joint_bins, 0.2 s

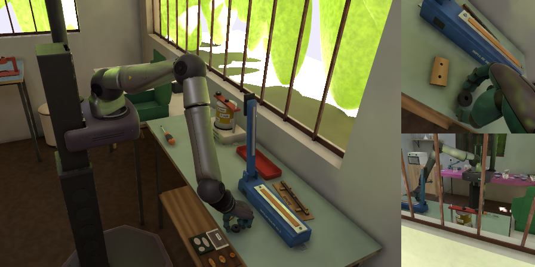R joints 54 71 -25 81 88 54 -132, 343 -466 19, 0 0 -100, 100 0 0, 39, tips 15 20 124, 24 73 125, 7 74 125, -10 40 66, -21 39 59. Torso joints 775. Base. Camera -115 -1079 803, 40 77 -50, 90 -44 3

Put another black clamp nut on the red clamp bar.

128 128 128 128 128 128 128 81 128 128 128 128 127 128 128 128 128 128 128 128 128 128 128 128 128 128 128
